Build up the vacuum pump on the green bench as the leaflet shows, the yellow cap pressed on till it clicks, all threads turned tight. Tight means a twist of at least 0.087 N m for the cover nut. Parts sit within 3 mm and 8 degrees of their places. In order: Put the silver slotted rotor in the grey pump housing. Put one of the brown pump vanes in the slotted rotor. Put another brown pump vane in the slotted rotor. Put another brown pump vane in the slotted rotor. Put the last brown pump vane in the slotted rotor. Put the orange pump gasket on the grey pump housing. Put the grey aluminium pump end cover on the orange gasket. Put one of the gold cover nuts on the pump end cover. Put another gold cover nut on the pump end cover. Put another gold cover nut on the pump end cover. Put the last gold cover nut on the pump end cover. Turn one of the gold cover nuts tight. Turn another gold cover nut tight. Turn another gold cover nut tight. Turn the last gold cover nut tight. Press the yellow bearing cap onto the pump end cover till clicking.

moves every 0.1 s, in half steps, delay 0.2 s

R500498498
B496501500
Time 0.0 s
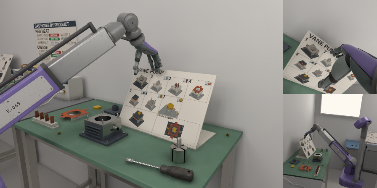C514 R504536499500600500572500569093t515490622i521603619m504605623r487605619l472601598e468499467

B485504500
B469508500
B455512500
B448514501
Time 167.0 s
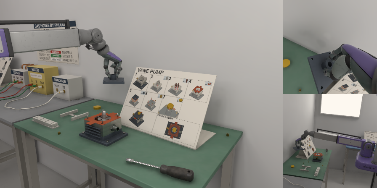C514 R461549544499600500578500562026t515527622i523568623m506569623r493529564l483531556e427500505

R500498427498566500500
R500498427498566500500
R498498428498564500500
R498498428496564503500
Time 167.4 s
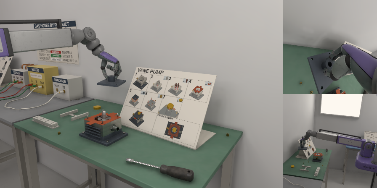C514 R461549531499600501597501524026t515527622i523568623m506569623r493529564l483531556e420500501

R500498429496564503500
R500498427496566503500
R500498427496566501500
R500498427496566501500
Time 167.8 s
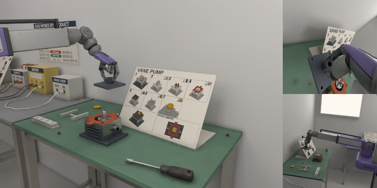C514 R461549518498600501598502482026t515527622i523568623m506569623r493529564l483531556e417499499

R500500427496564503500
R500500427496564503500
R500500427494564503500
R500498427494564503500
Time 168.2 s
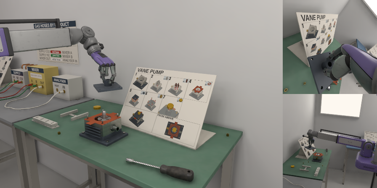C514 R460549504498600501582502443026t515527622i523568623m506569623r493529564l483531556e419499498

R500498427496566503500
R500498427496566503500
R500500427496566503500
R500510429497564505500
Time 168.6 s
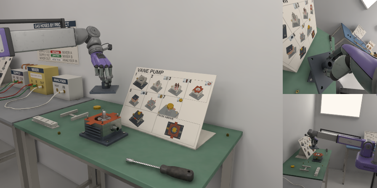C514 R460549491498600501551501414026t515527622i523568623m506569623r493529564l483531556e425499495

R498522434497558505500
R498546446496548503500
R498564460496534503500
R499572476498520502500
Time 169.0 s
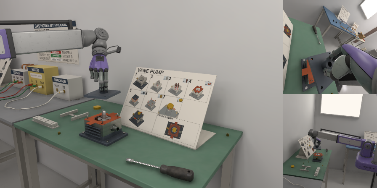C514 R460552479497600500513500401026t515527622i523568623m506569623r493529564l483531556e435501490

R500562488
R499536494
R500512498
hold
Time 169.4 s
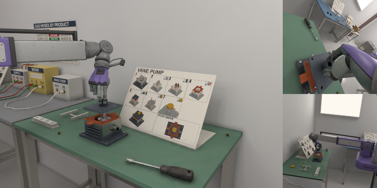C514 R460565475496600499501499400026t515527622i523568623m506569623r493529564l483531556e439513486

hold
R498498498500504502500
R498502500502506502500
R498514500
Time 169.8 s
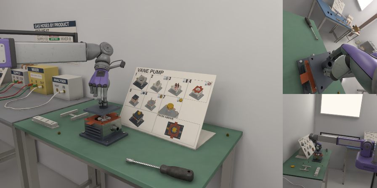C514 R460566475496600499501499400026t515527622i523568623m506569623r493529564l483531556e439514486

R500524498
R500526498
R500518498
R498508498
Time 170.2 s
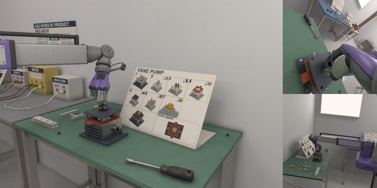C514 R460569475495600500498500400026t515527622i523568623m506569623r493529564l483531556e440517486

hold
hold
R500496498
hold
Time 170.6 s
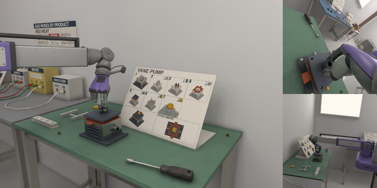C514 R460572475495600500498500400026t515527622i523568623m506568623r493529564l483531556e440519486

R500500498
R500506498
R500510498
R500512498
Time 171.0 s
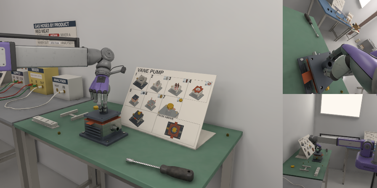C514 R460572475495600500498500400026t515527622i523568623m506569623r493529564l483531556e440519486

R498508498
hold
hold
R500500498500498500500t500516495i499491498m500491497
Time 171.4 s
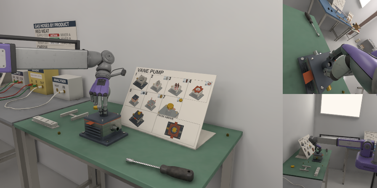C514 R460575475495600500498500400026t515527622i523568623m506568623r493529564l483531556e440522486

Rt500505499i500497500m500497499r500500499
R500500498500498500500t500499500i500501500m500501500r500499500
R500500498500498500500r499500500
Ri500501500m500501500r500501500
R498496498500498500500t500499500i500501500m500501500r500501500
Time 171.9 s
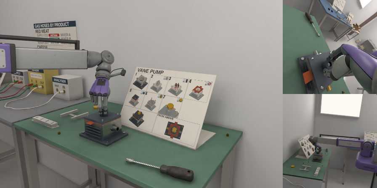C514 R460575475495600500499500400029t515525622i524569623m506569623r493529564l483531556e440522486

R498484498t500497500i500503500m500503500r500500499
R500472498500502500500t500493500i500506500m500507500r499500503l500500502
R500464498t500491500i500509500m500509500r499501505l499500505
R500466498500504500500i500508500r499501506l499501510
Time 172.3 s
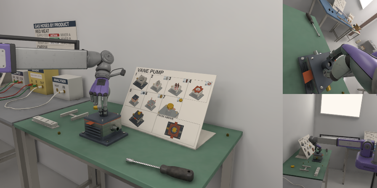C514 R460574475495600500501500400032t516524622i524571623m506571623r493529565l483531557e439522486

R500478498l500500506
R500490498r500501503
Rr500501503l500501502
Rl500501503
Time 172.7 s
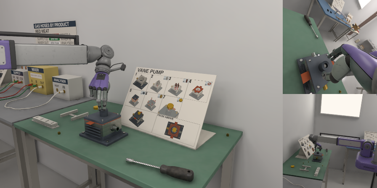C514 R460569475495600500499500400049t515515622i524580623m506580623r492530572l482531564e440517486

Rr499501503
Rt500499500i500501500
Rt499494501i498507500m500491498
Rt499486501i495515498m499474488r500500501l500500501
Rt499480500i493519496m500462473r500500501l500500502
Rt500481499i494516496m500469473r500500501l500501502
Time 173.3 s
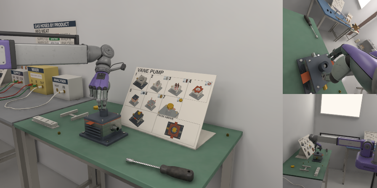C514 R460568475495600500498500400052t515513622i523582623m506579623r491532576l482532567e440517486

Rm501483481r500500501l500501502
Rm501494491r500500501l500501502
Rm501496493
Rm500497494
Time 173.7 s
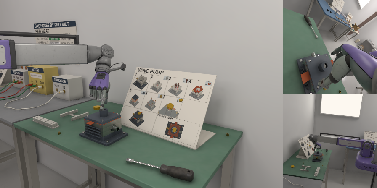C514 R460568475495600500498500400064t515492622i516602619m505540595r491532577l482532569e440517486

B500497500
Rm500500498 B500487500
B501474500
B501460500
